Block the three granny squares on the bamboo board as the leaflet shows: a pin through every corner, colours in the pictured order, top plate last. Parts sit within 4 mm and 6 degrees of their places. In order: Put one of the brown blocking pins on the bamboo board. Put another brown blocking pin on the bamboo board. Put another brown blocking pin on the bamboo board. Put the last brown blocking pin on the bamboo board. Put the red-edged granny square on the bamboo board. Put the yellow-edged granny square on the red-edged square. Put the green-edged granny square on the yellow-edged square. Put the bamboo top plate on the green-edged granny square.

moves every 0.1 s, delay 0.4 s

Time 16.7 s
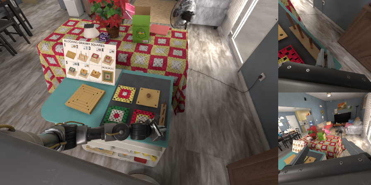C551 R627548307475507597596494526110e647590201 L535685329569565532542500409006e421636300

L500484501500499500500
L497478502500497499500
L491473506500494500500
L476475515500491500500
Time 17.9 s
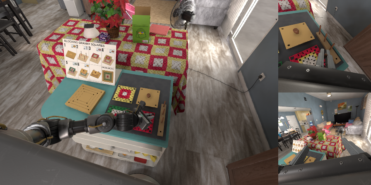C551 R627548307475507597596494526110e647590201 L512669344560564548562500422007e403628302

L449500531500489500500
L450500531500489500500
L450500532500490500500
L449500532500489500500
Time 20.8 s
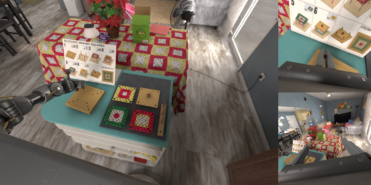C551 R627548307475507597596494526110e647590201 L395678415503564576600500496007e376605307

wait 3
L500501501
L501503503
L501504503
L501505502
L500505500
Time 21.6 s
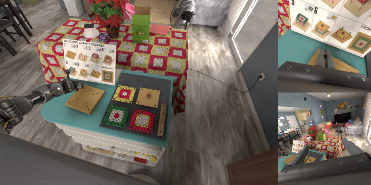C551 R627548307475507597596494526110e647590201 L394678415503564576600501496007e376605307

L500505500
L500505500
L500505500
L500506500
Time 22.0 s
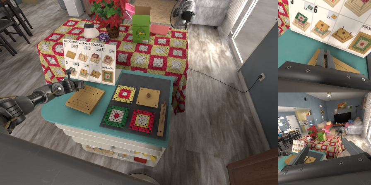C551 R627548307475507597596494526110e647590201 L394680416503565576600500496007e378606308

L500507501500500499500
L500506501
L500505500
L501505500
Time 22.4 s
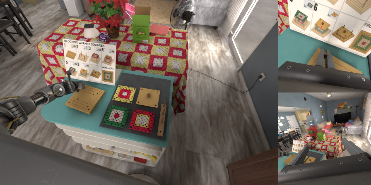C551 R627548307475507597596494526110e647590201 L394682416503564576600501496007e379607309

L501505500
L500505500
hold
L500500500
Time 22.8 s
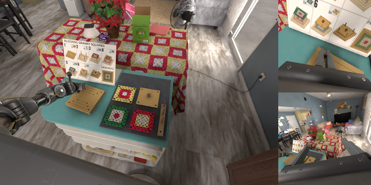C551 R627548307475507597596494526110e647590201 L394684416503564576600500496007e381609309

hold
hold
hold
hold
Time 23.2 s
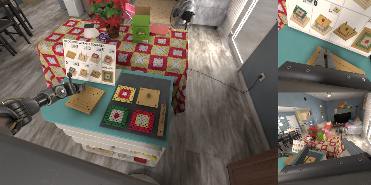C551 R627548307475507597596494526110e647590201 L394685416503564577600500496007e381609309

hold
L500500500500500500524
hold
hold
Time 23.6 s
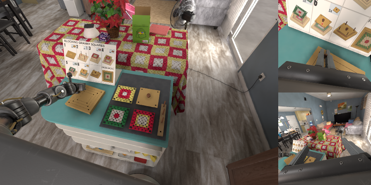C551 R627548307475507597596494526110e647590201 L394685416503564576600500496007e381609309

hold
hold
hold
L500497498
L499487492
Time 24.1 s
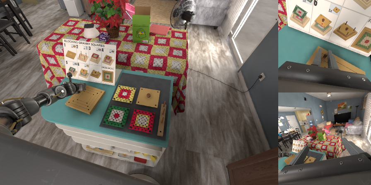C551 R627548307475507597596494526110e647590201 L394685416503564576600500496031e381609309

L499475485
L500463476
L507459471500502500500
L523467470500505500500
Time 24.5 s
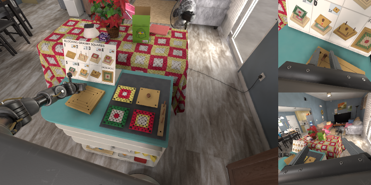C551 R627548307475507597596494526110e647590201 L395685415503564576600500496031e379608307

L540479471500509500500
L552491474500511500500
L555497476500512500500
L558499477500512499500
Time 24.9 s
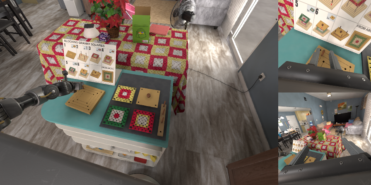C551 R627548307475507597596494526110e647590201 L395672407503564577600500495031e368600301

L558499476500512499500
L558499476500512500500
L558499476500512500500
L557499476500512500500
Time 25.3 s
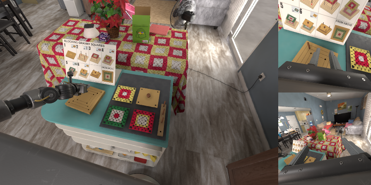C551 R627548307475507597596494526110e647590201 L413666396513564576598501482031e364598298

L556500476500512500500
L556500476499512500500
L556500475499513499500
L557500474500513499500
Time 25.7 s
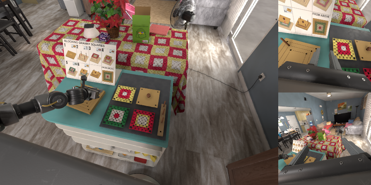C551 R627548307475507597596494526110e647590201 L437666387526564572594501466031e368603299

L556501474500512500500
L556502474500512500500
L555503473500512500500
L555503472500512500500
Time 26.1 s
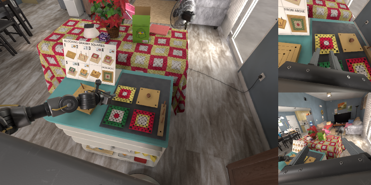C551 R627548307475507597596494526110e647590201 L462666375539565566586500449031e377611302

L554503471500512500500
L554504471500512500500
L553505471500512500500
L554506470499512500500
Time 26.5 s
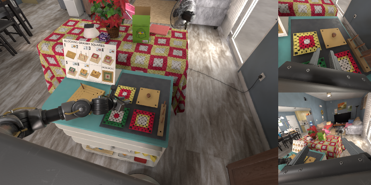C551 R627548307475507597596494525110e647590201 L482667366548564559577500437031e385617303

L552506470499512500500
L549506472500511500500
L544506474500510499500
L534504480500508499500
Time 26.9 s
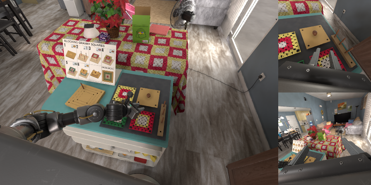C551 R627548307475507597596494525110e647590201 L506669353558564549564501423031e402626306

L523503485500505500500
L511501493500503500500
hold
L499500500
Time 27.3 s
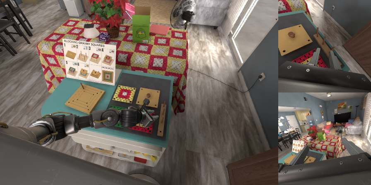C551 R627548307475507597597494525110e647590201 L525671342565564540552500415031e414630307

hold
L500500500
L504506502
L508515505
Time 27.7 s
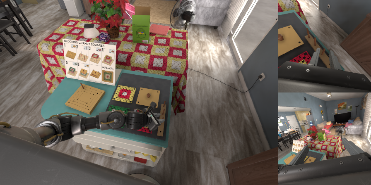C551 R627548307475507597596494526110e647590201 L530672339567564538549500413031e417631307

L511522506
L512522507
L511518506
L510513505
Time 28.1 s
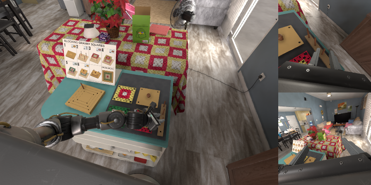C551 R627548307475507597596494526110e647590201 L530672340567564538549500413031e417631307

L508511504
L508510504
L505506503
L502502502
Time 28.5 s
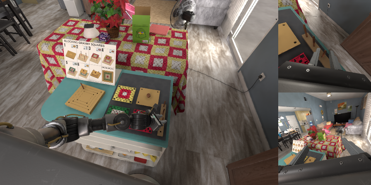C551 R627548307475507597596494526110e647590201 L535681342567564537549500413031e424633306

L500500501
L500500500500500500469
hold
hold
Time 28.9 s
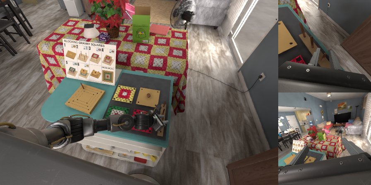C551 R627548307475507597596494526110e647590201 L538685344567564537549500413031e427633306

hold
hold
hold
hold
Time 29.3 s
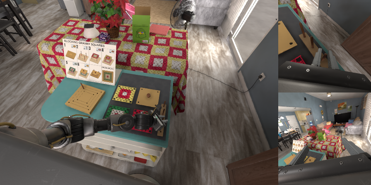C551 R627548307475507597596494526110e647590201 L538685344567564537549500413008e427633306

hold
hold
L501500500
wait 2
L501494500
L501488500
L500484500
L499484501500499499500
L496478503500496500500
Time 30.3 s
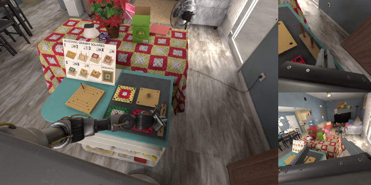C551 R627548307475507597596494526110e647590201 L538685344566565537549500413007e428633306

L490473506500494500500e492498501
L475474514500491500500e481497500
L460482522500489500500e471495499
L450491528500488500500
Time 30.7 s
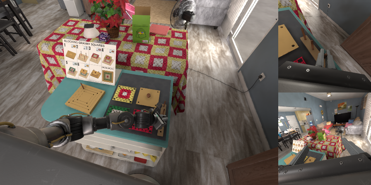C551 R627548307475507597596494526110e647590201 L538679344566564538550500413007e426632308

L447497528500489500500
L446500528500489500500
L448500529500490500500
L448500529500490500500
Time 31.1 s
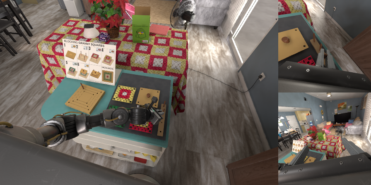C551 R627548307475507597596494526110e647590201 L527669351561564546561500421007e416630308

L448500528500490500500
L447500528500489500500
L447500528500489500500
L447500528501490500500
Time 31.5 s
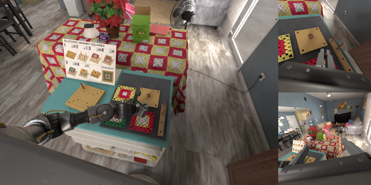C551 R627548307475507597596494526110e647590201 L508669360554564554571500429007e405626307

L448500527501490501500
L447500528500489501500
L448500527500489500500
L447500528500490500500
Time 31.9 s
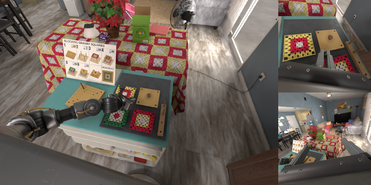C551 R627548307475507597596494526110e647590201 L484669373545564562581499442007e390619305

L446500527500490500500
L446500528500489500500
L447500527500489500500
L448500527500490500500
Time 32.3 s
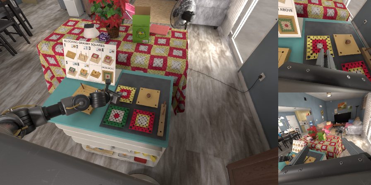C551 R627548307475507597596494526110e647590201 L463669385535564568589500454007e381613304

L449502526500490500500
L455511523500491500500
L464519518500493501500
L479521510500496501500
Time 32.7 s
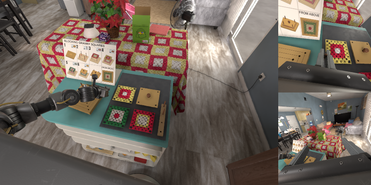C551 R627548307475507597596494526110e647590201 L442669396525564572595500467007e376608304

L491518504
L498511500
L500504500
L500500500
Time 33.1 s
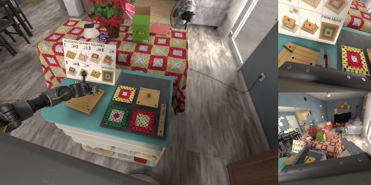C551 R627548307475507597596494526110e647590201 L425674404517565574598500478007e376608304

hold
hold
L500501500
L500502499
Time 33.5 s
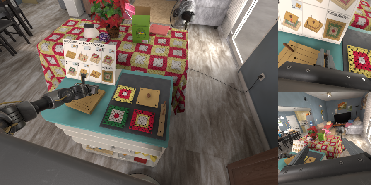C551 R627548307475507597596494526110e647590201 L423678405516565575598500479007e377609304

L500504499
L500505499
L500505500
L500506500
L500506500
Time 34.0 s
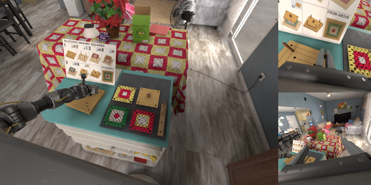C551 R627548307475507597596494526110e647590201 L423679405516565575598500479007e378610304

L500505500
L500500500
hold
hold
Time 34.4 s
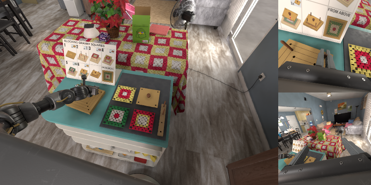C551 R627548307475507597596494526110e647590201 L423681405516565575598500479007e379611304

hold
hold
hold
hold
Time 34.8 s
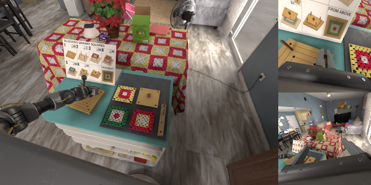C551 R627548307475507597596494526110e647590201 L423681405516565574598500479007e379611304

L500501500
L500503500
L500504500
L500504500
L500503500
L500503500
L500503500
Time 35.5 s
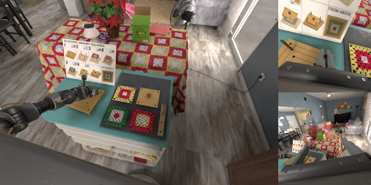C551 R627548307475507597596494526110e647590201 L423682405516565575598500479007e379611304

L500504500
L500504500
L500504500
L500504500
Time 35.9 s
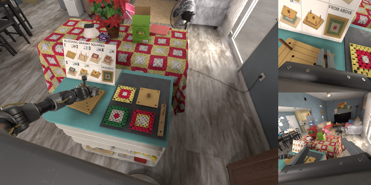C551 R627548307475507597596494526110e647590201 L423683405516565575598500479007e380612304

L500504500
L500504500
L500504500
hold
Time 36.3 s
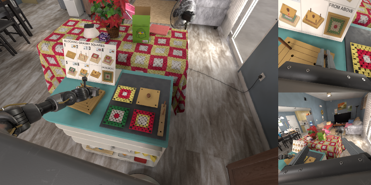C551 R627548307475507597596494526110e647590201 L423685405516565575598500479007e381612304

hold
hold
L500505500
L500504500
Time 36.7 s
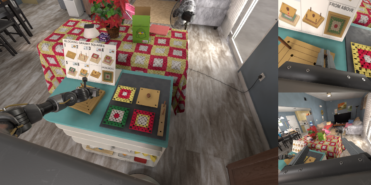C551 R627548307475507597596494526110e647590201 L423685405516564575598500479007e381613305

hold
L500504501
L501504500
hold
L501504499
L500504498
L500504499
L499504499
hold
L498504499
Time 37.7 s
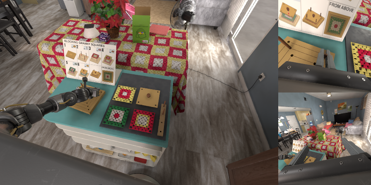C551 R627548307475507597596494526110e647590201 L423685405516564575598500479007e381613304

L498504500
L499505501
hold
L498504502
L499504502
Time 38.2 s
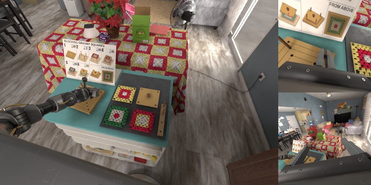C551 R627548307475507597596494526110e647590201 L423685405517564575598500479007e381613304

L500504502
L501504502
hold
hold
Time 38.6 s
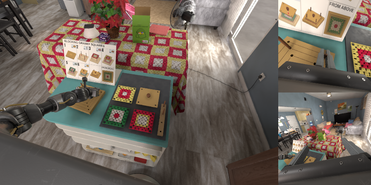C551 R627548307475507597596494526110e647590201 L423685405517565575598500478007e381613305

L502504501
L503504500
hold
L502504499500500499500
hold
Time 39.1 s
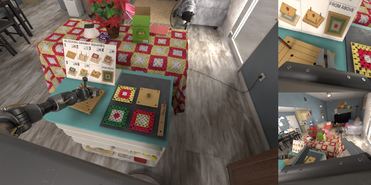C551 R627548307475507597596494526110e647590201 L423685405516565575598500479007e381613305

L503504498
L502504497
hold
L501504497
